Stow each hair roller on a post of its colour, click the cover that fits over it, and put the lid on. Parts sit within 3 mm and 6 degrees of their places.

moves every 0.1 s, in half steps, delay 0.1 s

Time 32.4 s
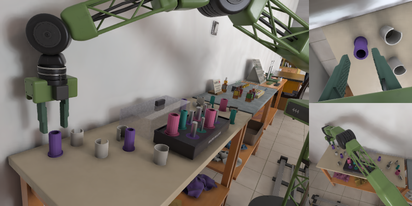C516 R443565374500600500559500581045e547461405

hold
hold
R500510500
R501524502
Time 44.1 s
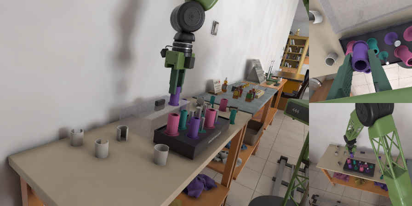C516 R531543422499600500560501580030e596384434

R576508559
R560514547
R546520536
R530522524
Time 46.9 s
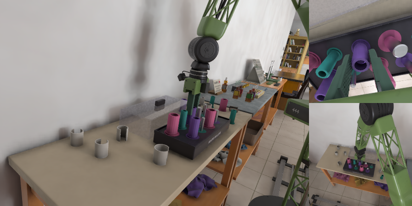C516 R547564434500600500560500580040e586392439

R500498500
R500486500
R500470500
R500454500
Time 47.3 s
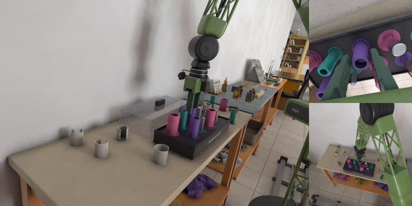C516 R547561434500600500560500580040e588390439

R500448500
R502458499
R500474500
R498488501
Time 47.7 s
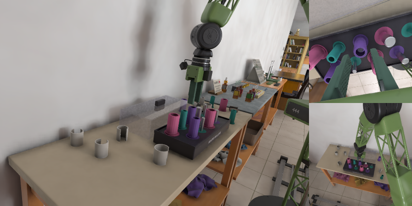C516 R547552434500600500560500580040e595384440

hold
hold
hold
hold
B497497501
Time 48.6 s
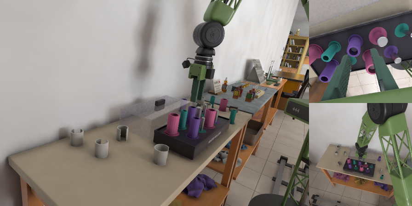C516 R552552438500600500559500581040e601383445

B468469510
B463465512
B458462513
B454459514
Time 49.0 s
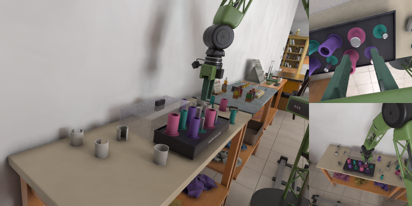C516 R566551450500600500556500583040e614383458

B451457514
B449456515
B448456515
B447456516
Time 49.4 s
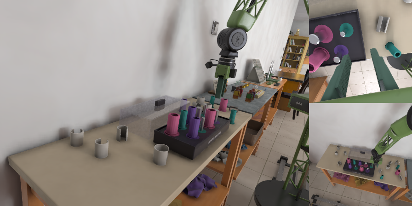C516 R585551466500600500552500585040e633383477

B446458516
B447460515
B450461514
B453464513
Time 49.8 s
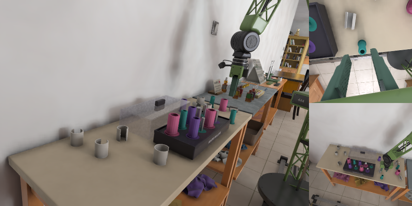C516 R605551482500600500548500588040e652383495

B456469512
B461473511
B467476509
B472481507
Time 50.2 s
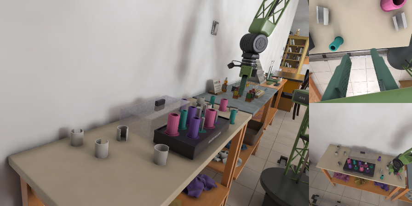C516 R619551494500600500545500589040e666383508

B478486506
B486490504
B493495502
hold
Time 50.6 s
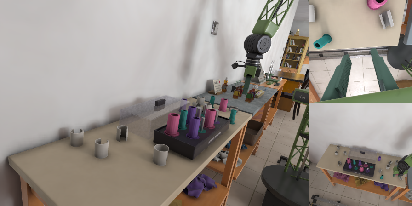C516 R625551499500600500544500590040e671383513

hold
hold
hold
R499498502500500500512
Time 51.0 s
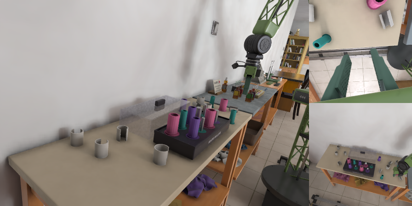C516 R625551498500600500544500590040e671383513

R495494510
R488492522500502500500
R472506548500510500500
R458526571500516500500
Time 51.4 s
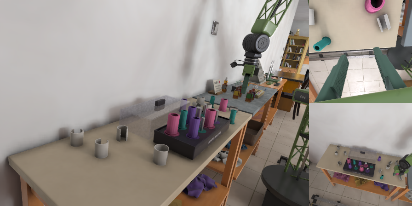C516 R622551504500600500547500589052e670384517

R452540579500518500500
R458542575500518500500
R466540562500516500500
R474538545500510500500
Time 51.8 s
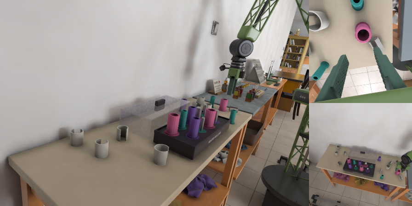C516 R613560520501600499558500582052e659391528

R485530525
R493520512501502502500
R499510504
hold
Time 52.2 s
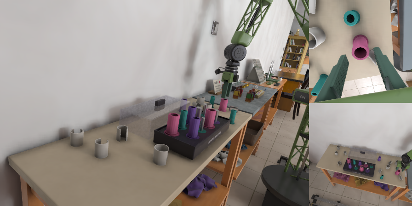C516 R611565524500600499560500580052e655395530

hold
hold
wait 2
R500512500
R500524500
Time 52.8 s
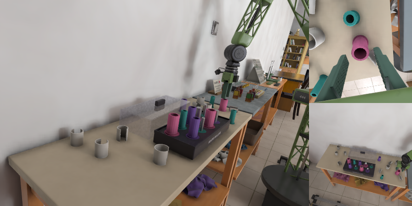C516 R611565524500600500560500580052e654395530

R500536500
R500536500
R500530500
R500520500
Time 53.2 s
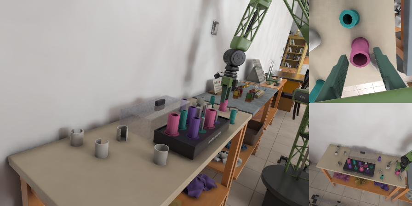C516 R611573524500600500560500580052e649401529

hold
hold
R500500500
hold
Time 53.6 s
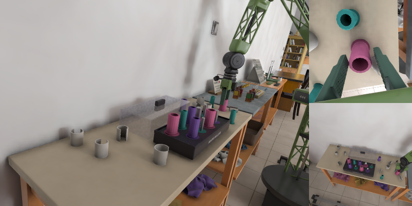C516 R611574524500600500560500580052e648402529

hold
hold
R500500500500500500481
hold
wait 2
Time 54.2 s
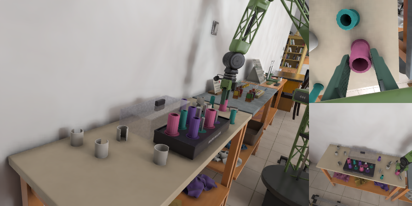C516 R611574524500600500560500580037e648402529

hold
hold
R500494500500500500494
R500482500
R498458499
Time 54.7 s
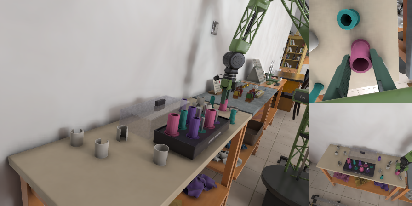C516 R611573524500600500560500580037e649400529

R496432495
R487416477
R467414453
R450428431
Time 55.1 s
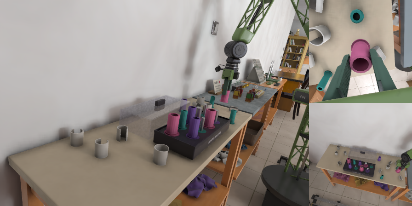C516 R607556518500600500560500580037e660390527

R441452413
R434472403500500500500
R431486400
R431492400
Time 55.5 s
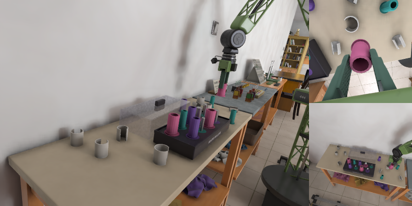C516 R593548498500600500560500580037e660392516

R431494400
R431494400
R431494400
R431494401
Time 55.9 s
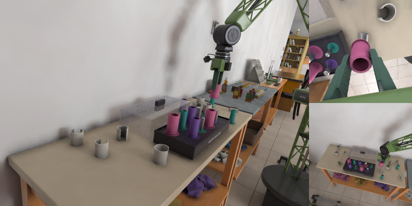C516 R577546476501600500560500580037e654402503

R432494403
R437496408
R445500418
R455504434
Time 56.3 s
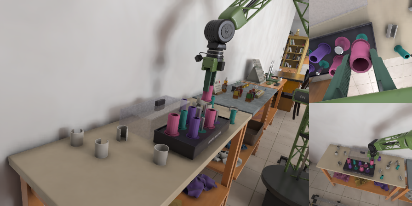C516 R563545456501600500560500580037e648413492

R464510448
R475512464
R486512479
R494508493500500500500
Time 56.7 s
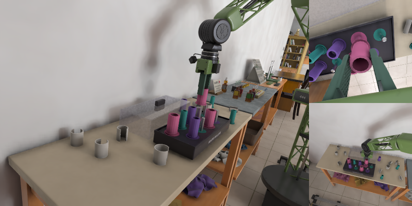C516 R557548448500600500560500580037e645420487

R498504499
hold
hold
R500506500
R500514500
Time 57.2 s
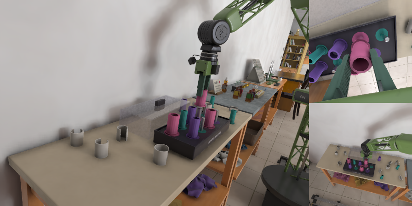C516 R557548448500600500560500580037e644421487

R500522500
R500524500501500502500
R500536500
R500546500
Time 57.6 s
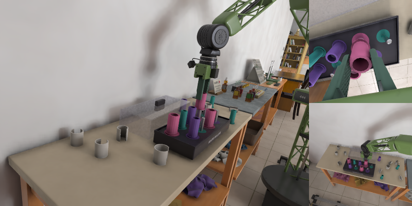C516 R557553448500600500560500580037e643424486

R498548501
R498538501
R500524500
R500514500
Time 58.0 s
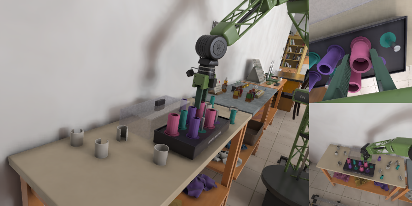C516 R557563448500600500560500580037e640428485

R500506500
R500502500
hold
hold
R500502500500500500510
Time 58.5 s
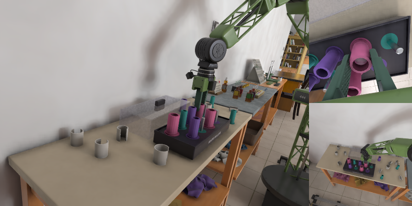C516 R557564448500600500560500580037e640429485

hold
hold
hold
R500492500
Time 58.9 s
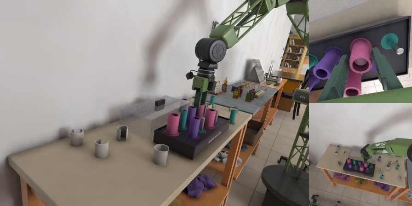C516 R557564448500600500560500580047e640429485

R500482500
R501460502
R501434504
R512430528
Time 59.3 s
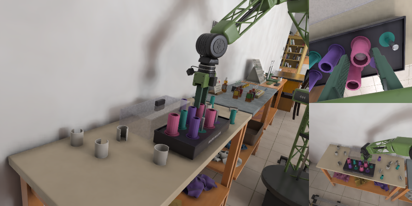C516 R557555448500600500560500580047e643424486

R531454570
R544482600
R549502609
R551514608
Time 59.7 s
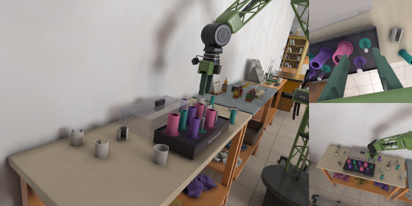C516 R566550467499600500560501580047e648411498

R549518611
R549518611
R549518611
R549520609
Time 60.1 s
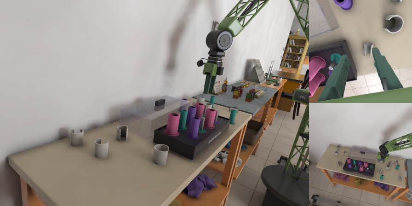C516 R577554491499600500560501580047e650403511

R549518609
R549520609
R548518607499500498500
R544518600
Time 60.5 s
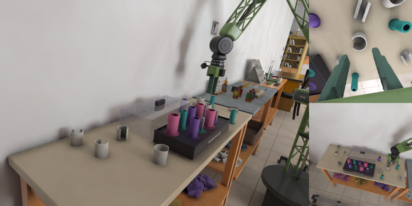C516 R588558515500600499560501580047e651399526

R539522589
R534522571
R525522555
R517520537
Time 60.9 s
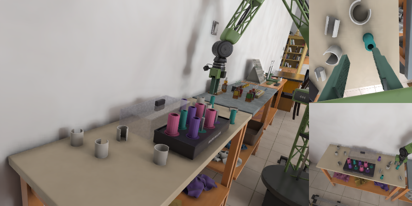C516 R596563531500600499560501580047e651398536

R508518521
R505512509
hold
hold
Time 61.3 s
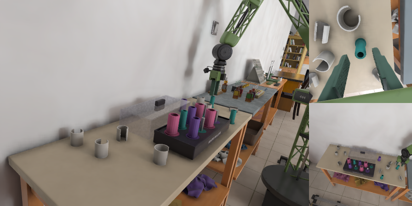C516 R597566534500600500560500580047e649399538

hold
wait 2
R500512500500500500491
R500524500
R498534499
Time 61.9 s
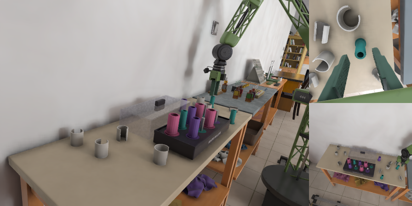C516 R597567534500600500560500580044e648401538

R499536498
R500532500
R501520502
hold
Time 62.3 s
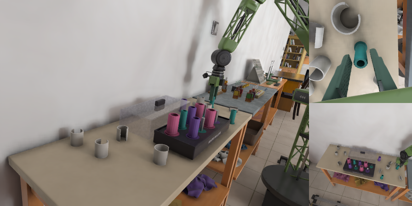C516 R597574534500600500560500580038e644406537

R500502500
hold
hold
R500500500502498499482
hold
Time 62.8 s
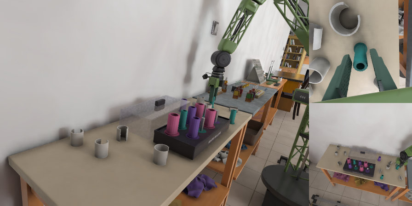C516 R597575534500600500559500580038e644406537

R499500498500500500500
hold
R500498500500500500494
R500486500
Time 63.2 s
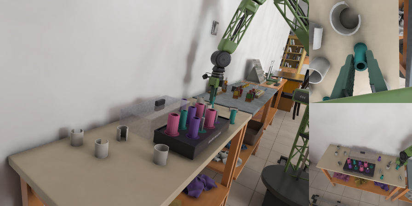C516 R597575534500600500559500581023e644406537

R499468498
R493444483
R485428463
R473430431
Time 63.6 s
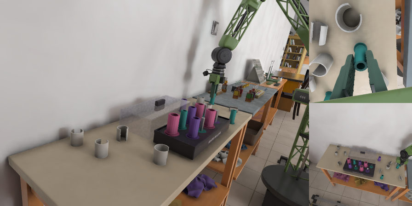C516 R596566531500600500559500581023e650399535

R461444403
R456462386
R455470382
R455476382
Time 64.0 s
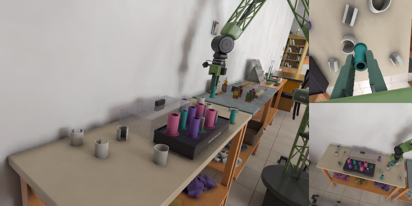C516 R587554510501600501559499581023e653398520

R453478383
R453480383
R455480384
R458482394
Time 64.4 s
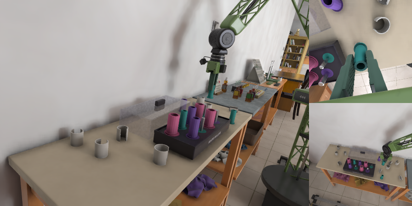C516 R577549484501600501559499581023e652403506

R462488407
R470496426
R479502442
R485508465
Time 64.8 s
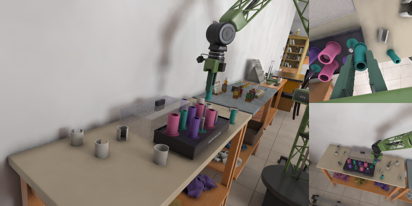C516 R569547465501600501559499581023e650409496

R492510481
R498508492
hold
hold
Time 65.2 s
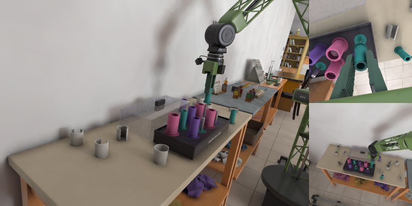C516 R567549461500600500559500581023e649411494

hold
R499508502
R497514503
R499520502
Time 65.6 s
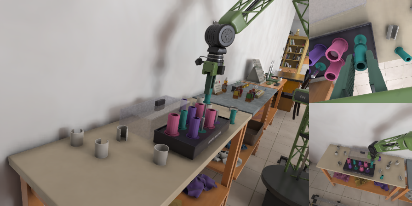C516 R567551462500600500559500581023e648412494

R500524500
R500538500
R500548500
R500546500
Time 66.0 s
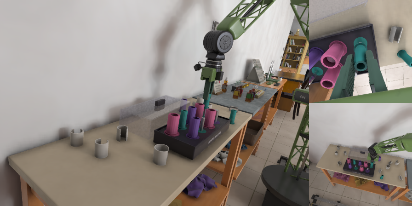C516 R567559462500600500559500581023e645416493

R500536500
R500524500
R500514500
R500506500
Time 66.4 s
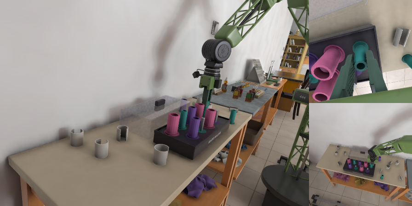C516 R567564462500600500559500581023e643420492

R500502500
hold
hold
R500502500500500500515
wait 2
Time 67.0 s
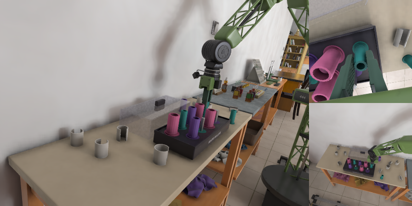C516 R567565462500600500559499581032e643420492

hold
hold
hold
R500492500
R500480500
